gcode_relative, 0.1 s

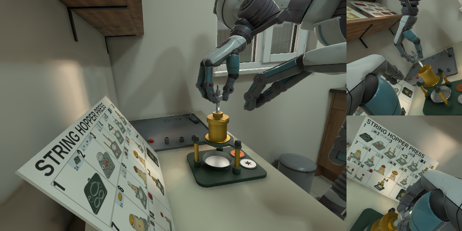R 593 -27 250, 0 0 -100, 100 7 0, 17, tips 19 39 153, 34 75 155, 9 78 154. L 536 192 235, 26 -36 -90, -51 73 -45, 119, tips 21 14 152, 30 -130 154, 6 -130 154. Base. Camera 742 435 344, -1 -95 -30, -100 4 -7

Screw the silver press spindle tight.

T1 G91 G1 X0.5 Y0.2 Z0.1 A0.1 B-0.5 C-2.8 S2.4
